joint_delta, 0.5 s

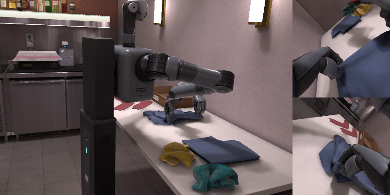R joints 70 46 -94 124 50 -35 24, 388 84 859, 0 1 -100, 14 99 1, 2, tips 15 42 121, 25 59 124, 6 60 125, -13 54 122. L joints 54 38 -52 79 97 -70 -60, 592 58 859, -1 -2 -100, 15 99 -2, 0, tips 18 -43 121, 25 -60 125, 6 -59 124, -13 -53 121. Torso joints 659. Base. Camera -552 -1159 1367, 51 82 -25, 86 -52 4

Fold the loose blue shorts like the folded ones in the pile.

R474521487503476515488498t506526487i498481492m500488494r500499500 L497471487483483519502500t504474486i498520492m500509496r500500500 B500500500
